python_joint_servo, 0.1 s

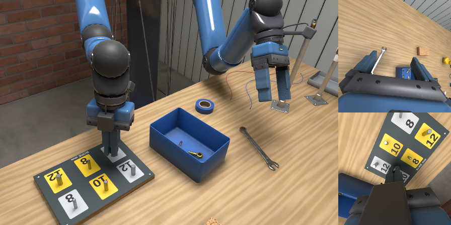R joints -15 56 58 -5 -105 25, 725 -65 67, 17 -4 -98, -20 -98 0, 6. L joints 11 39 111 0 -110 -150, 662 327 190, 63 12 -77, 54 -78 32, 94. Torso joints 499. Camera 1185 14 548, -78 9 -62, 6 100 7
right.servo_j([-0.257, 0.981, 1.010, -0.082, -1.832, 0.429])
right.gripper.move(0.006)
left.servo_j([0.190, 0.684, 1.933, 0.000, -1.920, -2.617])
left.gripper.move(0.094)
torso.move(0.499)

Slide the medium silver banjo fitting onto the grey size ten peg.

right.servo_j([-0.259, 0.974, 1.013, -0.082, -1.829, 0.432])
right.gripper.move(0.000)
